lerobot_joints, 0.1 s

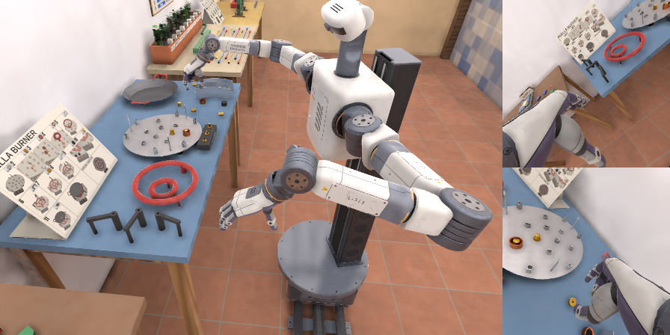R joints 63 80 -54 84 87 -62 -4, 559 -546 153, 0 1 -100, 100 8 0, 30, tips 15 16 124, 15 78 126, 6 43 74, -10 40 66, -21 39 59. L joints 76 100 -60 121 99 -66 3, 420 410 223, 0 0 -100, -94 34 0, 96, tips 15 12 123, 21 -106 124, 4 -106 125, -13 -107 122, -28 -104 102. Torso joints 621. Base. Camera 489 931 819, -11 -77 -63, -99 14 -1
{"right_j1.pos": 63.1, "right_j2.pos": 80.4, "right_j3.pos": -53.6, "right_j4.pos": 83.5, "right_j5.pos": 87.1, "right_j6.pos": -62.4, "right_j7.pos": -3.5, "right_grip.pos": 31, "right_thumb_x.pos": 14.9, "right_thumb_y.pos": 15.6, "right_thumb_z.pos": 124.5, "right_index_x.pos": 14.8, "right_index_y.pos": 78.4, "right_index_z.pos": 125.5, "right_middle_x.pos": 6.4, "right_middle_y.pos": 43.2, "right_middle_z.pos": 74.3, "right_ring_x.pos": -9.8, "right_ring_y.pos": 40.3, "right_ring_z.pos": 66.1, "right_little_x.pos": -21.5, "right_little_y.pos": 39.4, "right_little_z.pos": 59.4, "left_j1.pos": 76.4, "left_j2.pos": 99.7, "left_j3.pos": -59.8, "left_j4.pos": 120.9, "left_j5.pos": 98.8, "left_j6.pos": -66.1, "left_j7.pos": 3.3, "left_grip.pos": 100, "left_thumb_x.pos": 15.1, "left_thumb_y.pos": 12.0, "left_thumb_z.pos": 123.1, "left_index_x.pos": 21.1, "left_index_y.pos": -105.7, "left_index_z.pos": 124.2, "left_middle_x.pos": 4.0, "left_middle_y.pos": -106.2, "left_middle_z.pos": 125.3, "left_ring_x.pos": -12.5, "left_ring_y.pos": -106.9, "left_ring_z.pos": 121.5, "left_little_x.pos": -28.1, "left_little_y.pos": -104.4, "left_little_z.pos": 102.2, "t1.pos": 621.3, "forward.pos": 0.0, "left.pos": 0.0, "turn_left.pos": 0.0}

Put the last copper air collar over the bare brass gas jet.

{"right_j1.pos": 62.1, "right_j2.pos": 80.4, "right_j3.pos": -51.6, "right_j4.pos": 71.6, "right_j5.pos": 96.1, "right_j6.pos": -64.4, "right_j7.pos": -22.8, "right_grip.pos": 32, "right_thumb_x.pos": 15.1, "right_thumb_y.pos": 15.6, "right_thumb_z.pos": 124.5, "right_index_x.pos": 15.5, "right_index_y.pos": 78.2, "right_index_z.pos": 125.5, "right_middle_x.pos": 6.4, "right_middle_y.pos": 43.2, "right_middle_z.pos": 74.4, "right_ring_x.pos": -9.8, "right_ring_y.pos": 40.4, "right_ring_z.pos": 65.5, "right_little_x.pos": -20.7, "right_little_y.pos": 38.9, "right_little_z.pos": 59.4, "left_j1.pos": 76.4, "left_j2.pos": 99.7, "left_j3.pos": -59.8, "left_j4.pos": 120.9, "left_j5.pos": 98.7, "left_j6.pos": -66.1, "left_j7.pos": 3.4, "left_grip.pos": 100, "left_thumb_x.pos": 15.1, "left_thumb_y.pos": 12.0, "left_thumb_z.pos": 123.1, "left_index_x.pos": 21.1, "left_index_y.pos": -105.7, "left_index_z.pos": 124.2, "left_middle_x.pos": 4.0, "left_middle_y.pos": -106.2, "left_middle_z.pos": 125.3, "left_ring_x.pos": -12.5, "left_ring_y.pos": -106.9, "left_ring_z.pos": 121.5, "left_little_x.pos": -28.1, "left_little_y.pos": -104.4, "left_little_z.pos": 102.2, "t1.pos": 621.3, "forward.pos": 0.0, "left.pos": 0.1, "turn_left.pos": 0.0}
